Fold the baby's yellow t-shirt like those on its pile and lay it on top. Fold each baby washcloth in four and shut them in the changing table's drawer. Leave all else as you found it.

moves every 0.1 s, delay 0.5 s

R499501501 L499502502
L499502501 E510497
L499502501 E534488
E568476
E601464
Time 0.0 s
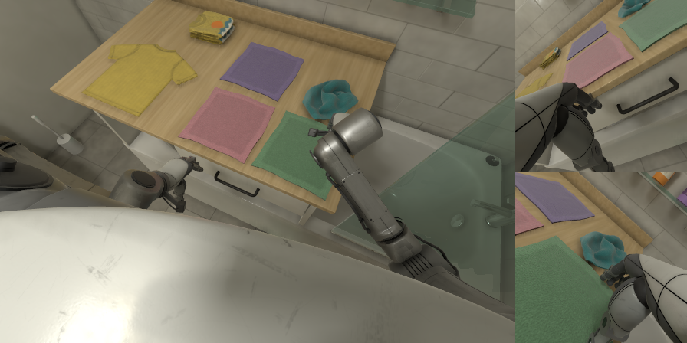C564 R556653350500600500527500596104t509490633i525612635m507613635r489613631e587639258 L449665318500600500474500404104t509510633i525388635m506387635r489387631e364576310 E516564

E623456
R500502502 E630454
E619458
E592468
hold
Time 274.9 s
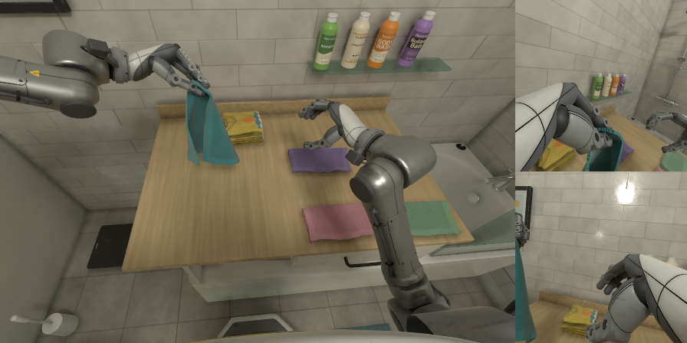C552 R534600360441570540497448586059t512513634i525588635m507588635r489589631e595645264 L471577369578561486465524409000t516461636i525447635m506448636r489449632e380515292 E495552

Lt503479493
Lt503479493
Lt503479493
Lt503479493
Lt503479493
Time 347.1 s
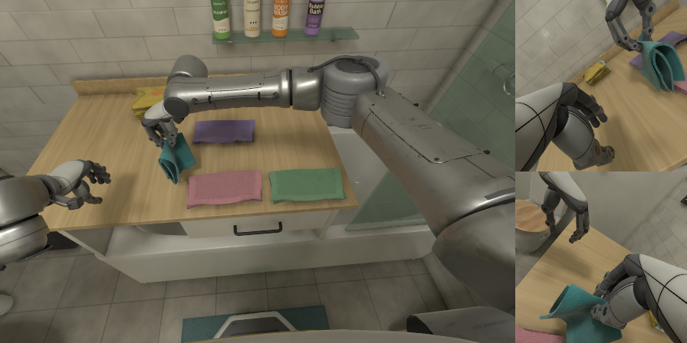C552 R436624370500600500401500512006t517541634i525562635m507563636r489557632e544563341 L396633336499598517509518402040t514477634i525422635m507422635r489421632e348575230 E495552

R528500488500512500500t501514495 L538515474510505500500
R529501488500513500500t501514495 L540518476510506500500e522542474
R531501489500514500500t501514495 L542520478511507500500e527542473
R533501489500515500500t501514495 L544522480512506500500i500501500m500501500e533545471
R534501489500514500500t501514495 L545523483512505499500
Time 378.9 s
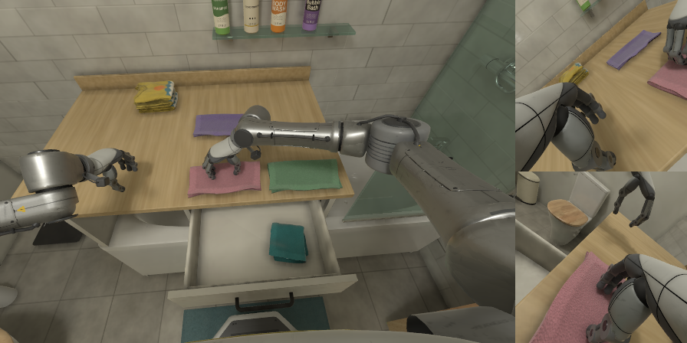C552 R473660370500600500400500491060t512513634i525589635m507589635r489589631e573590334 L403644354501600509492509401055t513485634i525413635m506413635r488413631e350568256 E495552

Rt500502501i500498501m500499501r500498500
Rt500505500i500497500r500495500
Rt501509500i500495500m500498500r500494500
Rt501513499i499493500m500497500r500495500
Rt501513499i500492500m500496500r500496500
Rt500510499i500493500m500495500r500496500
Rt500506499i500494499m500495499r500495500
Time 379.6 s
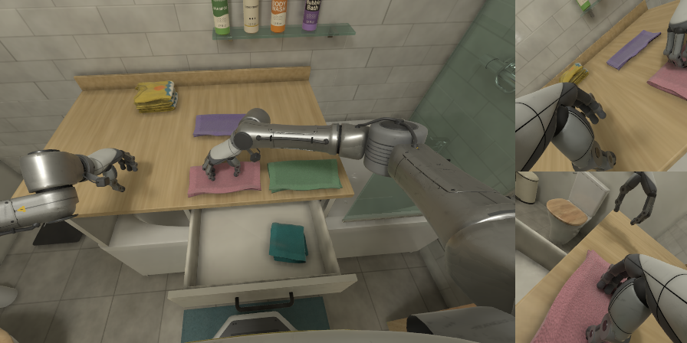C552 R473662370500600500400500492061t512512634i525590636m506589635r489590631e572591333 L403644354501600509492509401055t513485634i525413635m506413635r488413631e350569256 E495552

Rt499502500m500495500r500494500
Rt499500500r500495500
Rt499499500r500496500
Rt499501500i500498500m500498500r500497500
Rt500506500i500495500m500497500
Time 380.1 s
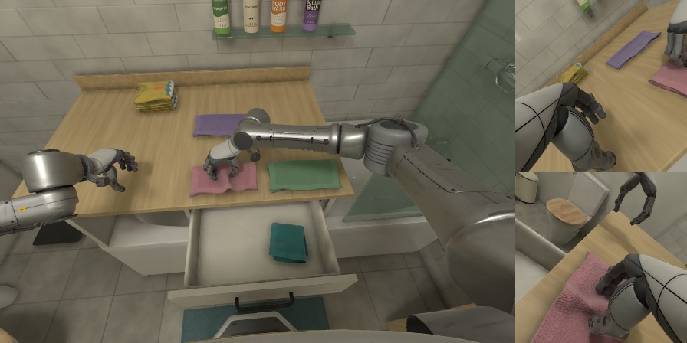C552 R473662370500600500400500492040t515527633i525582636m506584635r489582631e572591333 L403644354501600509492509401055t513485634i525413635m506413635r488413631e350569256 E495552

Rt500509498i500494499m500496499
Rt500510498i500493499m500495499r500498500
Rt500509498i500493499m500495499r500497500
Rt500506499m500496500
Rt499505499i499496500m500497500r500497500
Rt500505499i499496500m500497500r500497500
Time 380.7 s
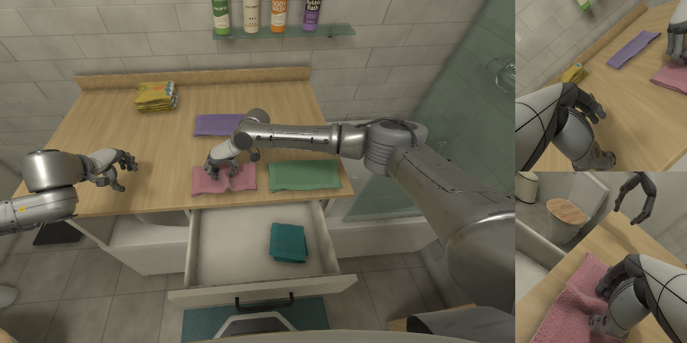C552 R473662370500600500400500492034t515528633i525578635m506580635r489575631e572591333 L403644354501600509492509401055t513485634i525413635m506413635r488413631e350568256 E495552

Rt500505499m500497500r500497500
Rt500505499i500496499m500496500r500497500
Rt499505499i500496499
Rt499504499i500496499m500497500r500498500
Rt499504499m500497500r500498500
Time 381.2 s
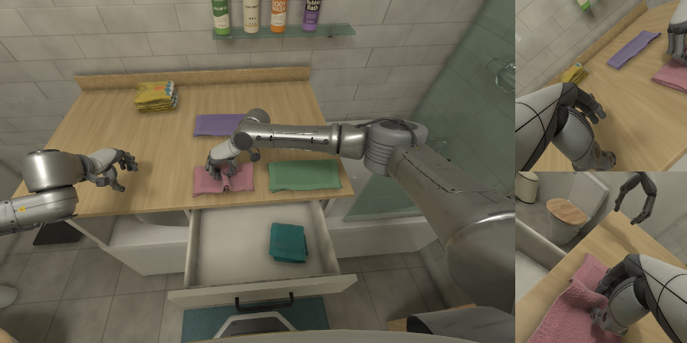C552 R473662370500600500400500492019t517537632i524570634m506574634r489572631e572591333 L403644354501600509492509401055t513485634i525413635m506413635r488413631e350568256 E495552

Rt499504499i500496500r500498500
Rt499505499m500497500r500498500
Rt500505499r500498500
Rt500506499i500496499m500497500r500498500
Rt500506498i500495498m500497499r500498500
Rt500507498m500497499r500498500
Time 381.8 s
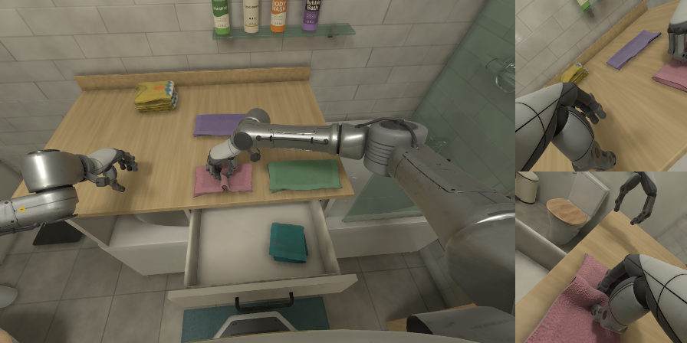C552 R473662370500600500400500492010t517541631i524566634m506569634r489567631e572591333 L403644354501600509492509401055t513485634i525413635m506413635r488413631e350568256 E495552

Rt500507498i499495499m500497499r500498500
Rt500506498
Rt500506498
Rt500507498i500494499m500497500r500499500
R502501500t500507498
R502495500t500508498i499494498m500497499r500499500
R502488499t500509498i499493498m500496499r500498500
R501482499t500509497
R501479498t500509497r500498500e503484506
R500477498t500509497i499492498m500496499r500498500
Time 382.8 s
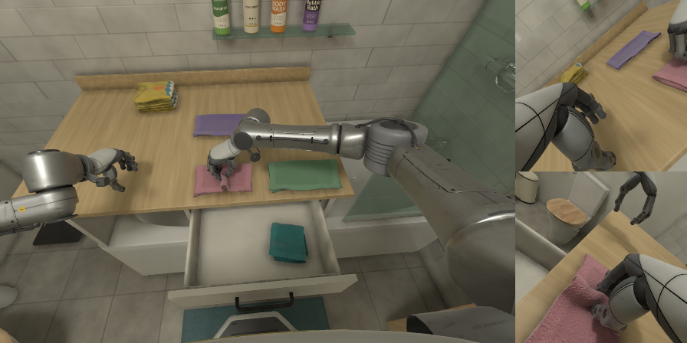C552 R473662370500600500400500492007t517542632i525564635m507566635r489563632e572591333 L403644354501600509492509401055t513485634i525413635m506413635r488413631e350568256 E495552

R501476498t500509497
R501476497500502500500t500510497
R502475497500505500500t501510496i499492497r500499500
R502475496500507500500t501511496m499496498
R502476494500507501500t501511496
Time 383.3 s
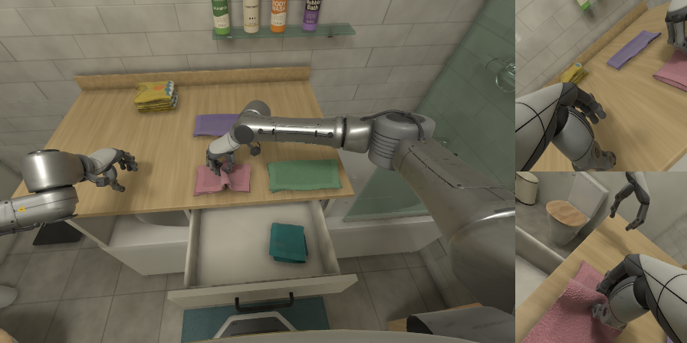C552 R473654370500600500400500492005t517543633i525564635m507564635r489560632e574587334 L403644354501600509492509401055t513485634i525413635m506413635r488413631e350568256 E495552

R502478492500506501500t501511496
R502479492500505500500t501511497m500496499
R502481492500505500500t501511497
R502484494500505500500t501511497
R502491495t501511496i499491497r500499500
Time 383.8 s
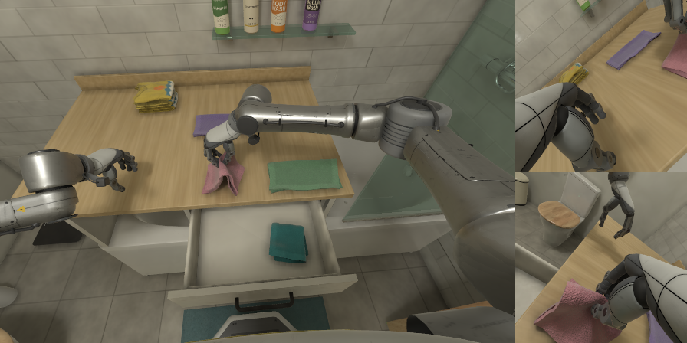C552 R473642369500600500400500499005t517542633i525563635m506564635r489559632e578581336 L403644354501600509492509401055t513485634i525413635m506413635r488413631e350568256 E495552

Rt501511496m500495498
Rt501511496
Rt501511496
Rt501511496
Rt501511496
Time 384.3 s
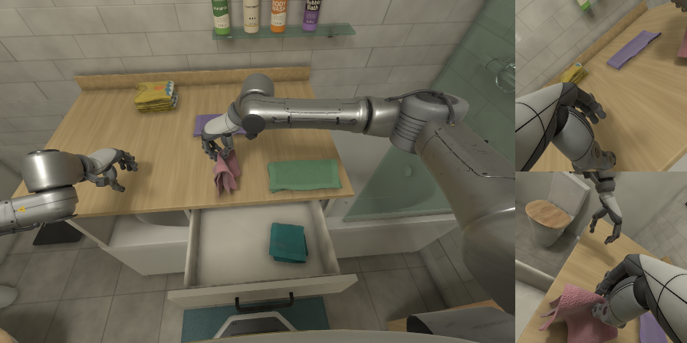C552 R474632366500600500400500508004t517543634i525563635m506563635r489559632e582577336 L403644354501600509492509401055t513485634i525413635m506413635r488413631e350568256 E495552

Rt501511496
Rt501511496
Rt501511496
Rt501511496
Rt501511496
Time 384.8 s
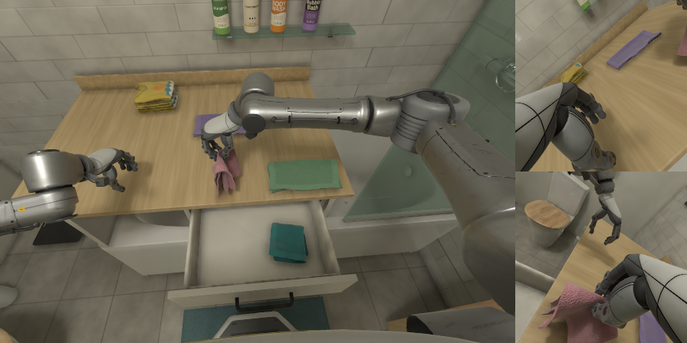C552 R474631365500600500400500508004t517543634i525563635m507563635r489558632e582577336 L403644354501600509492509401055t513485634i525413635m506413635r488413631e350568256 E495552

Rt501511496
Rt501511496
Rt501511496
Rt501511496
Rt501511496
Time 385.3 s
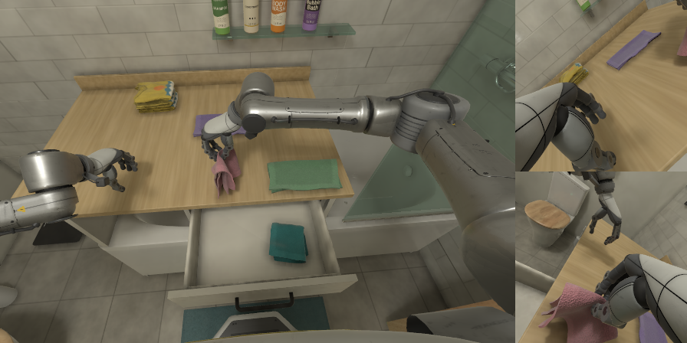C552 R474631365500600500400500508004t517543633i525563635m507563635r489558632e582577336 L403644354501600509492509401055t513485634i525413635m506413635r488413631e350568256 E495552

Rt501511496
Rt501511496
R501501496500502500500t501511496e501495501
R502501489500506500500t501511496
R503501483500509499500t501511496
R503501480499511499500t501511496
R502502479499513499500t501511496
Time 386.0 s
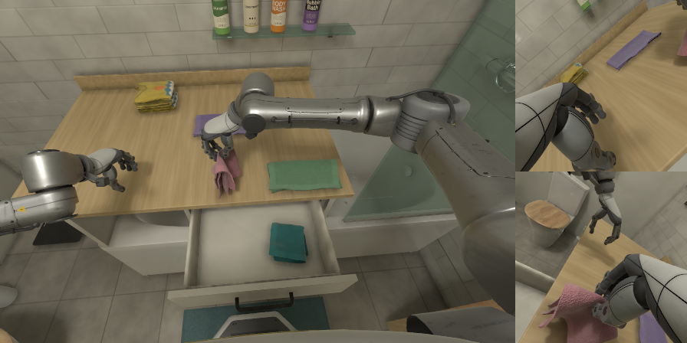C552 R474631365500600500400500508004t517543633i525563635m507563635r489558632e582577336 L403644354501600509492509401055t513485634i525413635m506413635r488413631e350568256 E495552

R502503477500514499500t501511496
R503504476500514499500t501511496
R503504475500515499500t501511496
R503504475499516499500t501512496
R503505474499516498500t501512496
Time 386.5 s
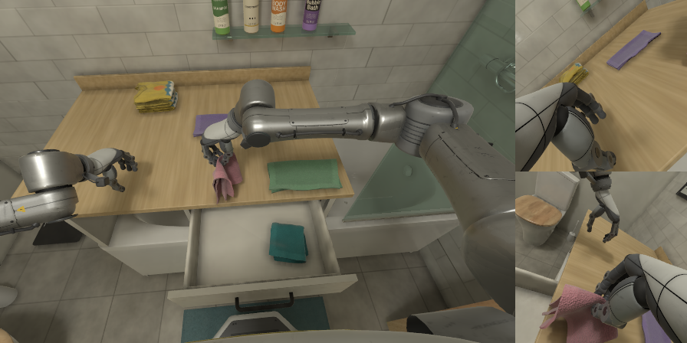C552 R474632359501600499402501522004t517543634i525563635m507563635r489558632e585578335 L403644354501600509492509401055t513485634i525413635m506413635r488413631e350568256 E495552

R503506473499516498500t501512496
R502507473500517498500t501512496
R503508473499518498500t501512496
R503509473498518498500t501512496r500499500
R503511473497517498500t501512496
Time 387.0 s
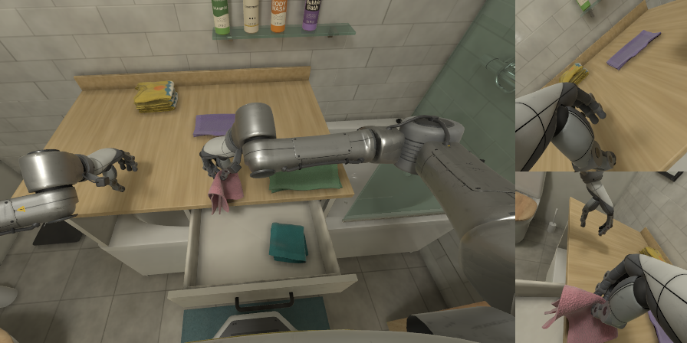C552 R475633347502600498412503547004t517543634i525563635m507563635r489558632e586588332 L403644354501600509492509401055t513485634i525413635m506413635r488413631e350568256 E495552

R502514472497517498500t501512495e483518493
R502517472497518498500t501512495e482519492
R503520473497518498500t501512496
R503522475498517498500t501512496
R502524476498516498500t501512496
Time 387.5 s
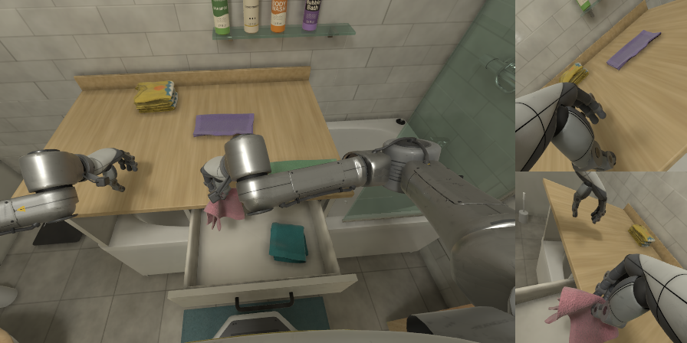C552 R477637334504600495430507572004t517543634i525563635m507563635r489557632e581599328 L403644354501600509492509401055t513485634i525413635m506413635r488413631e350568256 E495552

R502525477497516498500t501512496
R502525479497516498500t501512496
R503526482497514498500t501512496
R502528484498511498500t501512496e492516486
R502531485498507498500t501512496e496513488
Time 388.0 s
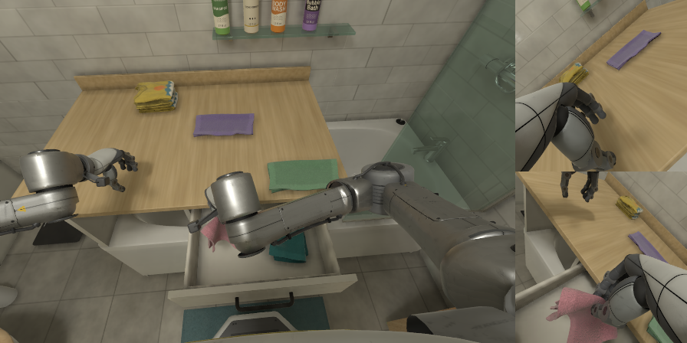C552 R478646320504599488456512589004t517543634i525562635m507562635r489557632e573611322 L403644354501600509492509401055t513485634i525413635m506413635r488413631e350569256 E495552

R502534486497505499500t501512496e499512487
R502535489497504500500t501512496e502512487
R502535490498503500500t501512496e502511487
R502530494498502500500t501512496e502508490
R501522500t501512496e501503496
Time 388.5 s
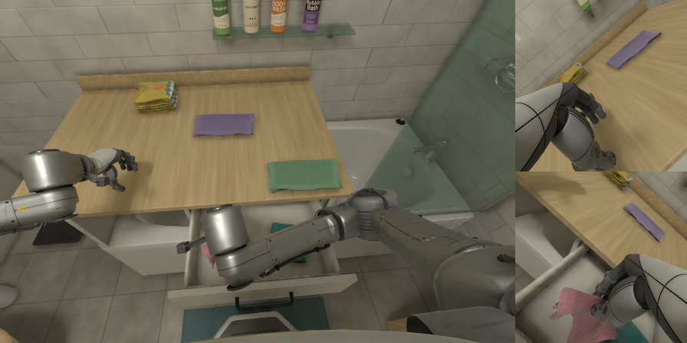C552 R478659311504598482478518596004t517543634i525562635m507562635r489557632e568623312 L403644354501600509492509401055t513485634i525413635m506413635r488413631e350569257 E495552

R501516506499501500500t501512496
R500513509499500500500t501512495
R500513511499500500500t501512495
R500513513t501512496
R500512515t501512496m500496499
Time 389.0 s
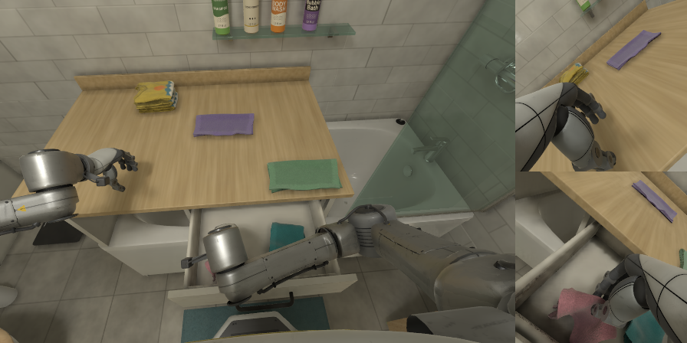C552 R479675307504597478484523596004t517542634i525562635m507562635r489557632e569629305 L403644354501600509492509401055t513485634i525413635m506413635r488413631e350569257 E495552

R499512517502500501500t501513496
R499513517t501513496
R500515516503500501500t501513495e499496504
R500516514505501501500t501513495i498491497e498497503
R500517513506501501500t501513495r500499500
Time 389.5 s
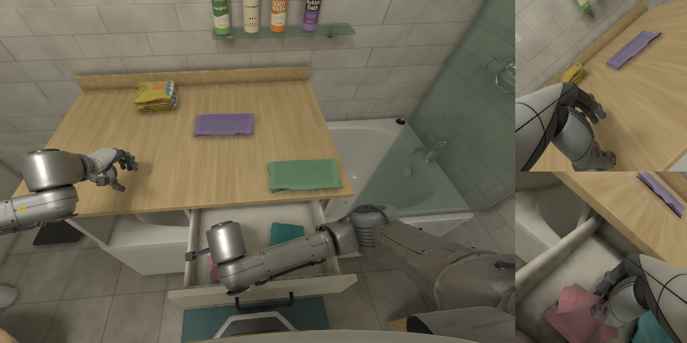C552 R478682312504597476484524596004t517542634i525562635m507562635r489557632e569629305 L403643354501600509492509401055t513485634i525413635m506413635r488413631e350568257 E495552

R500518511506500501500t501513495
R500517510506500501500t501513495
R500516508507500501500t501513495
R500514506507500502500t501513495
R500513504506500502500t501513495
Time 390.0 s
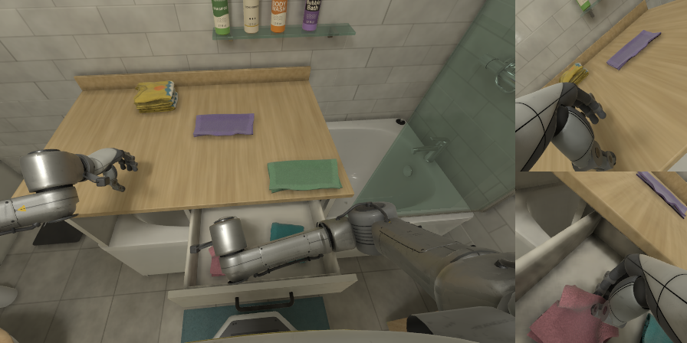C552 R477690321503598481485519597003t517543634i525562635m507562635r489557632e569628306 L403644354501600509492509401055t513485634i525413635m506413635r488413631e350569256 E495552

R501512504505500501500t501513495i499491497
R501509503504500501500t501513496
R501505501t501513496
R501503500t501513496
R501502500501500500500t501513496m499495498
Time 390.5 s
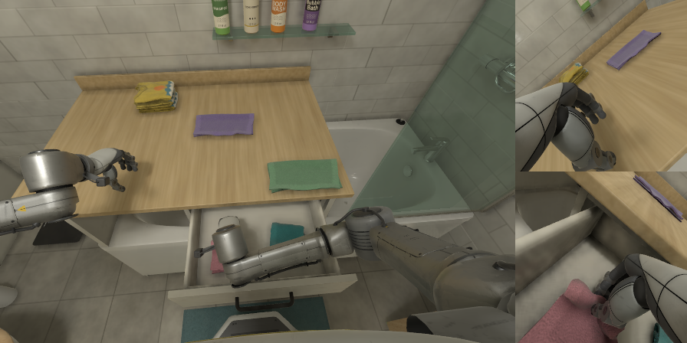C552 R477697326501600492484508598003t517543634i525562635m507562635r489556632e568630304 L403644354501600509492509401055t513485634i525413635m506413635r488413631e350569257 E495552

Rt501513495
Rt501513495
Rt501512496m500495498
R501502501502500500500t500506498i499494498m500497499r500503500
R501501502504500501500t499498500i499500500m500501500r500507500
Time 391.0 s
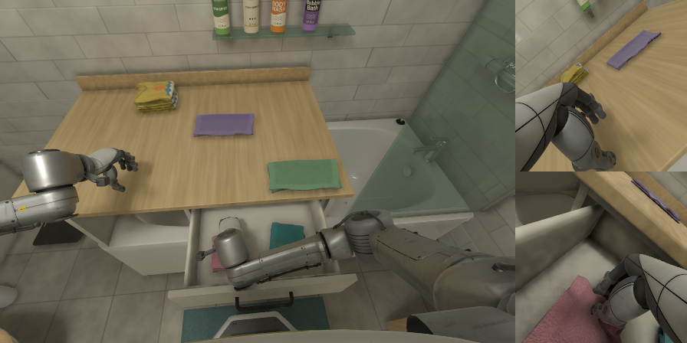C552 R477700327500600496484504599003t517543634i525563636m507562636r489556632e568631303 L403644354501600509492509401055t513485634i525413635m506413635r488413631e350569257 E495552

R501501502504500501500t499494501i500502500m500503500r500508499e500498503
R501500502504500501500i500501500m500502500
R501500502504500501500t499492500i500504499m500504499r500506500
R502500502505500501500t499495500i500501500m500501500r500502500
R502500502505500501500t499493500i500504500m500504500r500504500
R501500502505500500500t499496500i500502500m500502500r500502500
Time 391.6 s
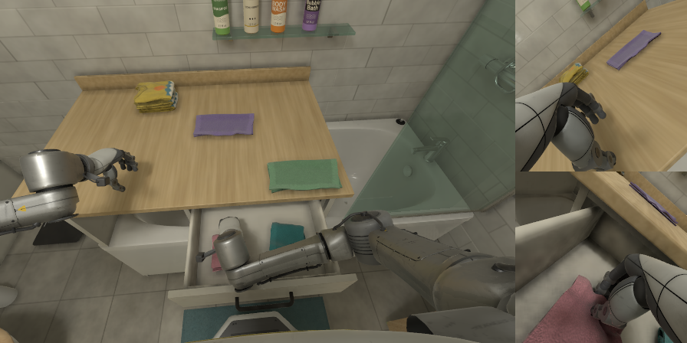C552 R477700328500600500484499599008t517540634i525564636m506564636r489562631e568631302 L403644354501600509492509401055t513485634i525413635m506413635r488413631e350569257 E495552

R501500502505500500500t499493500i500505500m500505500r500505500
R501500502505500501500t499496500i500502500m500502500r500502500
R501500502505500501500t499494500i500505500m500505500r500505500
R501500502504500501500i500503500m500503500r500503500
R501500502504500501500t499493499i500506500m500505500r500506500
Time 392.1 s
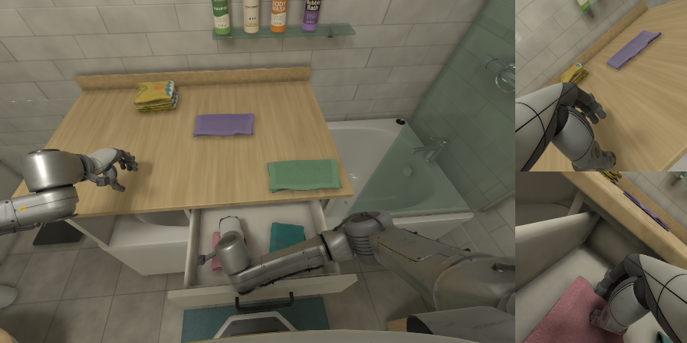C552 R477699329498600507484492598019t516532634i525567636m506568635r489568631e568631302 L403644354501600509492509401055t513485634i525413635m506413635r488413631e350569257 E495552

R501498503506500501500t499496500i500502500m500502500r500503500
R500495505510500502500t499494500i500504500m500505500r500505500e498499502
R501491500509500502500i500503500e499499502
R502485490505500501500t500498500e502499501
R504480480t500502500e505500500
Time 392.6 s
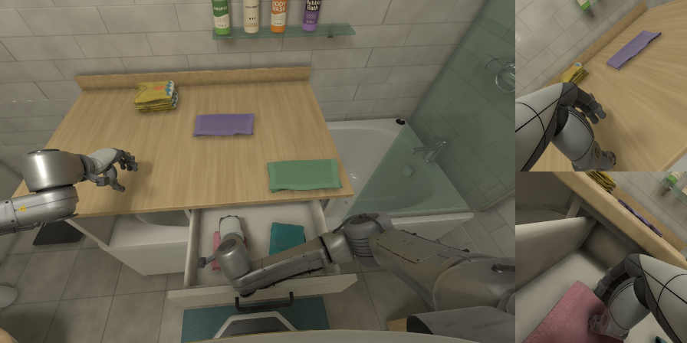C552 R476698331497599515484485597032t514525634i525573636m506573635r489574631e568632301 L403644354501600509492509401055t513485634i525413635m506413635r488413631e350569257 E495552

R502470480497500500500t501504500e504498502
R502467482495500499500e503496505
R501463488494500499500e501494508
R501469493496500499500e499493508
R501483497498500499500
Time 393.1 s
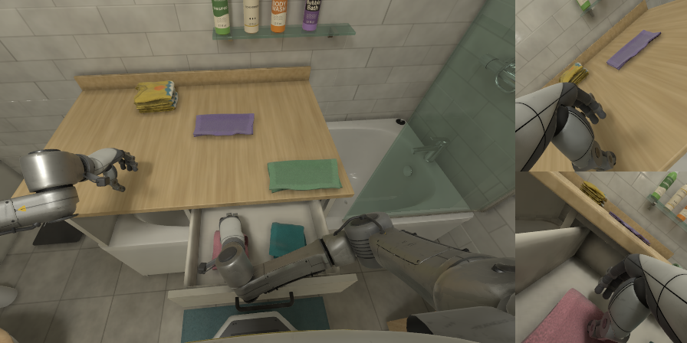C552 R477693330495596526484473595043t513519634i525578636m506579635r489579631e568632301 L403644354501600509492509401055t513485634i525413635m506413635r488413631e350569257 E495552

hold
hold
hold
R508495499t500499500i500501500 L513499503500503500500
R516489500499501500500m500501500r500501500 L524499508499506500500
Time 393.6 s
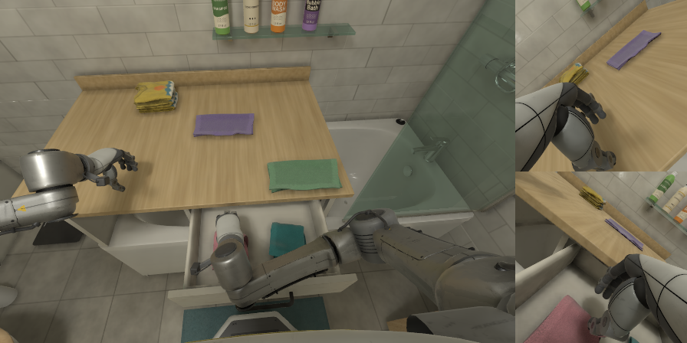C552 R477677324496598519484480597040t514523634i525578636m506579635r489579631e571631303 L403644354501600509492509401055t513485634i525413635m506413635r488413631e350569257 E495552

R523485501 L533498512499508501500
R524485500t500499500i500501500m500501500r500502500e521492506 L534498513499508501500
R526485500m500501500r500501500e522490506 L536498512499509500500
R527486500500501500500t500498500i500502500m500501500r500501500e524490505 L537498511499510500500
R529488501499501500500i500501500m500501500r500501500e527490502 L540498511499510500500
R532491501i500501500m500501500e529489501 L542500511499511500500r500499500
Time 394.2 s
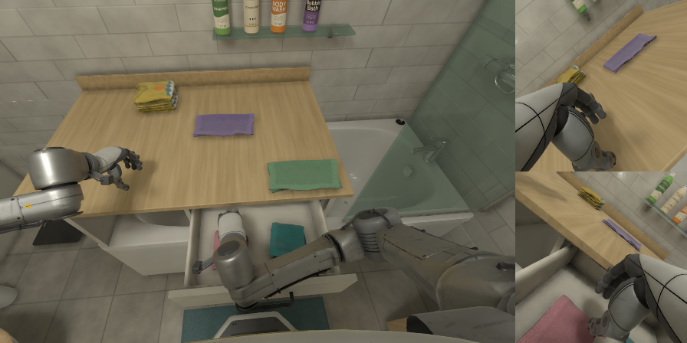C552 R480674324497598519485481597041t514522634i525579636m506579635r489579631e573630304 L407644356502600508488508401055t513485634i525413635m506413635r488413631e351570260 E495552

R535494502e532487498 L544500511499512501500
R537497502500501499500i500501500m500501500r500501500e534486497 L546500510499513501500t500501500i500499500m500499500
R538498502500502500500e536485495 L548500509500514501500
R540498502t500499500m500501500e538483493 L549501508500515500500
R542498502500501500500e541479491 L550500508499516500500
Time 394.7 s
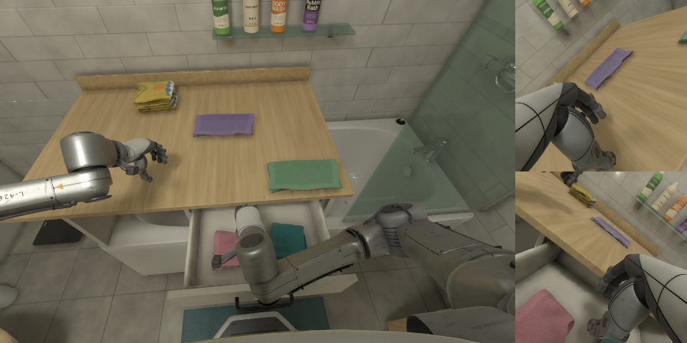C552 R493666324497598518486482597044t514521634i525581636m506581636r489581631e586626305 L425642362502600506472506404055t513485634i525413635m506413635r488413631e357574273 E495552

R544498503500501499500t500499500i500501500r500501500e542476490 L552500508499516500500t500501500r500499500
R545499503500501500500e542473488 L553501507499516501500
R545500504500502500500t500499500m500501500e542471486 L553501505499516501500i500499500m500499500
R546500503e540468484 L552501505500516501500
R545499503t500499500i500501500r500501500e539465483 L552501505500516500500t500501500r500499500
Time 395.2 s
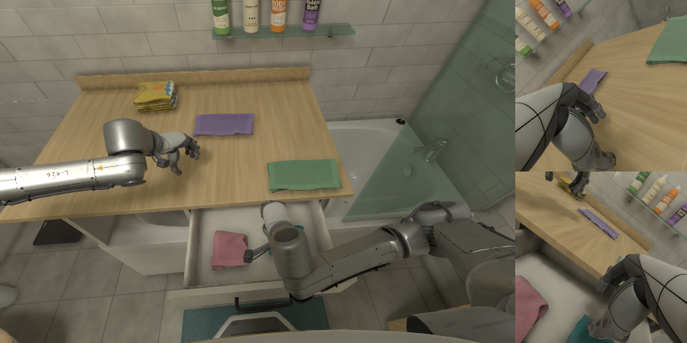C552 R511664325497598517487482598046t514520634i525582636m506582636r489582631e604619301 L448643367502600504450504413057t513485634i525413635m506413635r488412631e366577289 E495552

R545500503500501500500e537464482 L551502504499515500500
R544500504t500499500m500501500r500501500e533463481 L551501504499515500500
R543501503500501500500e530463481 L549502504500515500500
R542500503t500499500i500501500r500501500e527462481 L548503503501515500500
R541501502t500499500e524463481 L546506502500514500500
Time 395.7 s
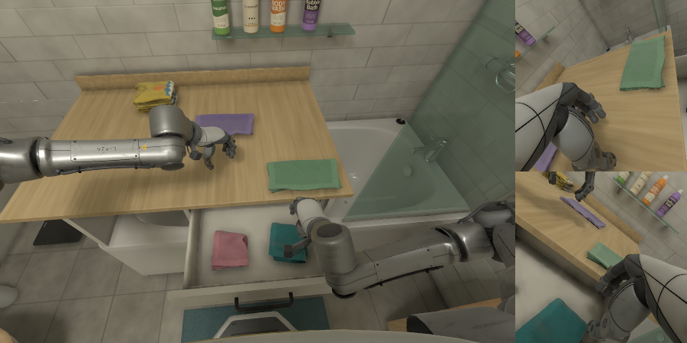C552 R534663327498598517490483598048t513519634i525583636m506583636r489583631e625606294 L474643371501600501428501431058t513486634i525412635m507412635r488412631e382575307 E495552

R540500503t500499500i500501500m500501500r500501500 L545507501500513500500
R538500503t500499500 L543509501501512500500
R537500502t500499500i500501500r500501500 L541512499501512499500
R535501502 L539513499500512499500
R533501502t500499500i500501500m500501500r500501500 L537513499500511499500
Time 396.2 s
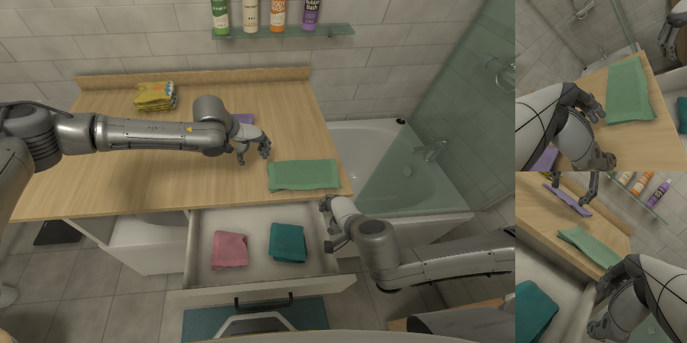C552 R556663329498598517491483598050t513518634i525584636m506584636r489584631e641588283 L500644374500600500412500453059t512487634i525412635m507412635r488411631e403572321 E495552

R531500502e508473488 L535512498501510500500
R530500502t500499500i500501500r500501500e506475490 L533513498501510500500
R528500502e505478490 L531512498501509500500
R525501501e504480492 L528511498500508500500
R515500500e502487495 L517507498
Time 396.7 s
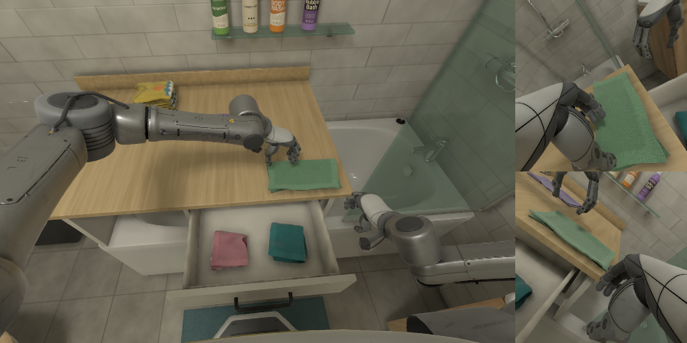C552 R575663331498598517491483598052t513517634i525585636m506585636r489586631e649573273 L522649375500600499403500474059t512487634i525412635m507412635r488411631e425573328 E495552

hold
L498500499501500499500
hold
hold
hold
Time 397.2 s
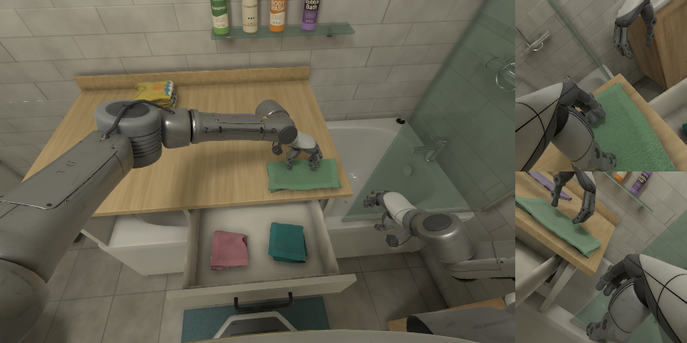C552 R590663333498598517491483598054t513516634i525586636m506586636r489587631e652562268 L539655374500600499400500491059t512487634i525412635m507412635r488411631e444578328 E495552

hold
L498500499
R498500499
hold
L498500498
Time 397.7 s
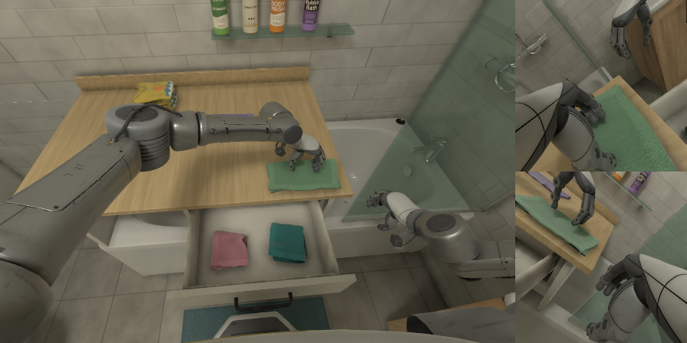C552 R592663333498598517491483598054t513516634i525586636m506586636r489587631e653562267 L541656374500600500400500492059t512487634i525412635m507412635r488411631e446579328 E495552

hold
hold
L500503499
L500507499
L500510498500501500500
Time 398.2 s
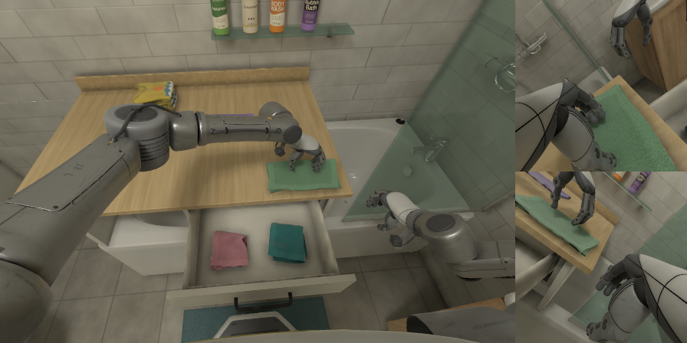C552 R592663333498598517491483598054t513516634i525586636m506586636r489587631e652562267 L540656374500600500400500492059t512487634i525412635m507412635r488411631e446579328 E495552

L500510498
L500510498500501500500
L500509499
hold
hold
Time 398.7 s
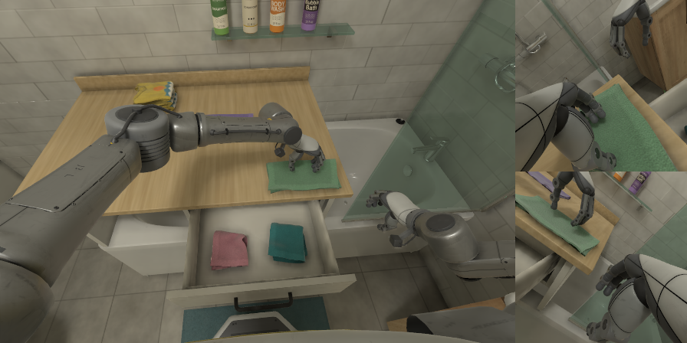C552 R592663333498598517491483598054t513516634i525586636m506586636r489587631e652562267 L540658374500600500400500492059t512487634i525412635m507412635r488411631e446580328 E495552

hold
Lm500499500
Lt500498500i500502500m500502500r500502500
L499501498t500496500m500501500r500505500
Lt501490499i500505500m500503500r500506500
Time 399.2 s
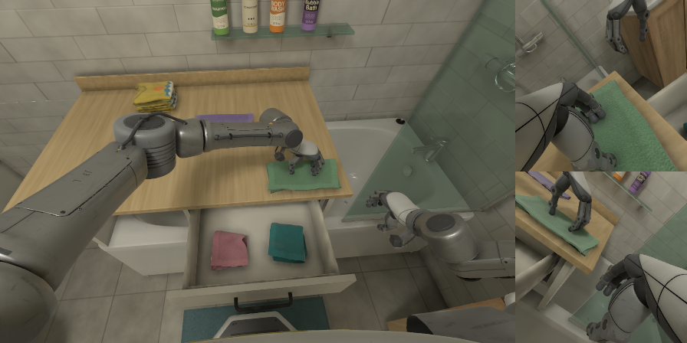C552 R592663333498598517491483598054t513516634i525586636m506586636r489587631e652562267 L541662374500600499400500494059t512487634i525412635m507412635r488411631e448583327 E495552

Lt501485498i499508499m500504499r500505500
L499501499t501488498m500505499r500504500
Lt500491499i500507500m500505500r500505500
Lt499497500m500504500r500505500
Lt499499500m500503500r500505500
Lt499500501i500502500m500503500r500505500
Li500502500
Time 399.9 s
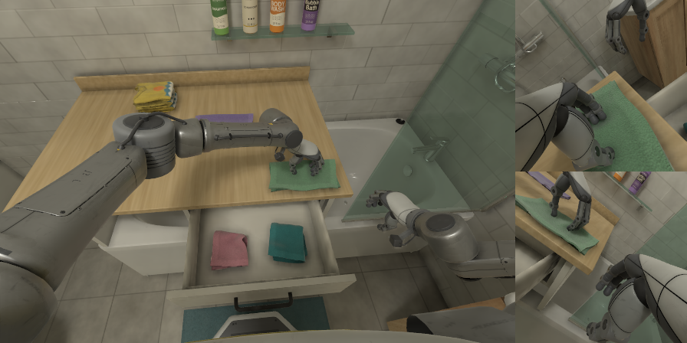C552 R592663333498598517491483598054t513516634i525586636m506586636r489587631e652562267 L541662374500600500400500494043t514476633i524418635m506415635r488417631e448583327 E495552

Lm500502501r500503500
Lt500498499i500503499m500503500r500503500
Lt500493498i500506499m500504499
Lt500492498m500504499r500502500
Lt500491498i499506499m500503499
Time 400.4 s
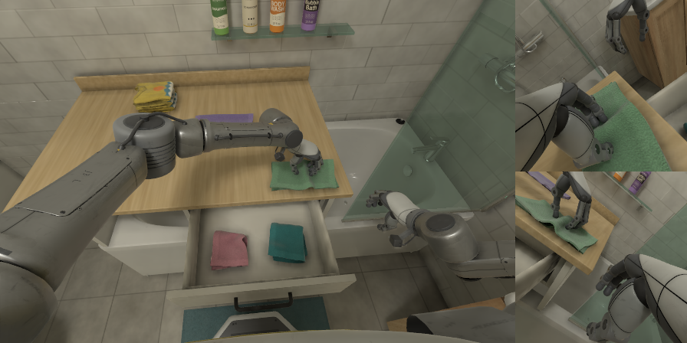C552 R592663333498598517491483598054t513516634i525586636m506586636r489587631e652562267 L541662374500600499400500494034t515472633i525423635m506421635r488425631e448583327 E495552

Lt500493499i499505499m500503500r500502500
Lt500494499m500503500
Lt499496499i500503500m500503500r500502500
Lt499496499i500503500m500503500r500503500
Lt499496500i500503500m500503500
Lt499496500i500503500m500503500r500503500
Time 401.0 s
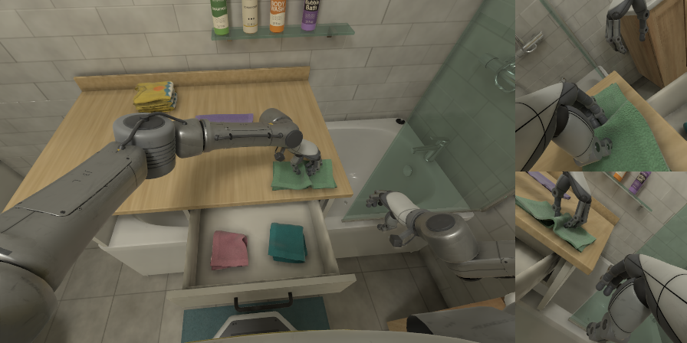C552 R592663333498598517491483598054t513516634i525586636m506586636r489587631e652562267 L541662374500600499400500494021t516465632i525429634m506426634r488428631e448583327 E495552

Lt499496499i500504499m500503500
Lt499495499i500505499m500504500r500503500
Lt499495499r500503500
Lt499495499m500503499
Lt500494498i499505499m500504499r500503500
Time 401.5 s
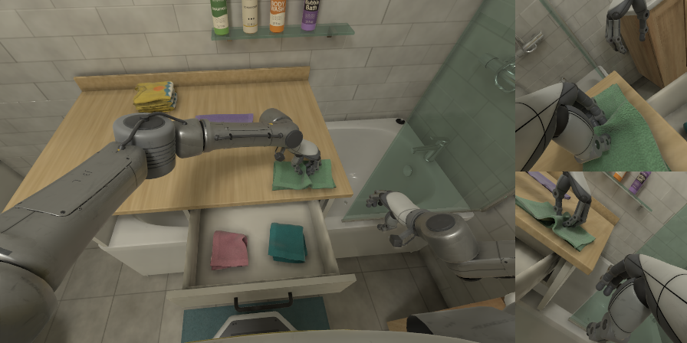C552 R592663333498598517491483598054t513516634i525586636m506586636r489587631e652562267 L541662374500600499400500494011t517459631i524433634m506430634r488432631e448583327 E495552

Lt500494498
Lt500494498
Lt500494498i500506498
Lt500494498m500503499r500501500
Lt500494498
Lt500493498i499505499
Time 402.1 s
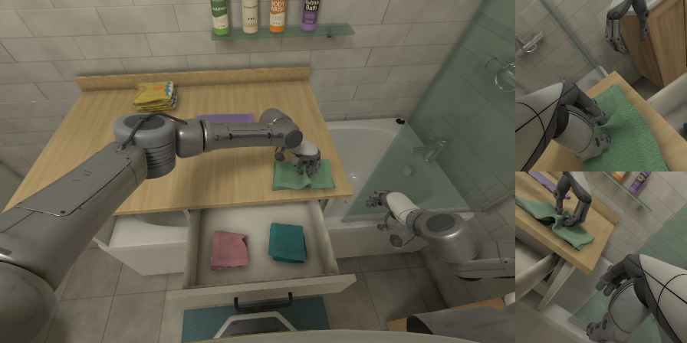C552 R592663333498598517491483598054t513516634i525586636m506586636r489587631e652562267 L541662374500600500400500494007t517458632i524435634m507434634r488437631e448583327 E495552

Lt500493498r500501500
L499500499t500493498m500503499
L499494499t500493498i500506498m500504499r500502500
L499487499t500493498
L499480498t500492497e496483506
L499478498t500492497i499506498e495480506
L499476498t500492497
L499476498t500492498
L498474497500498500500t500492498m499504499
L496475496500495500500t500492497
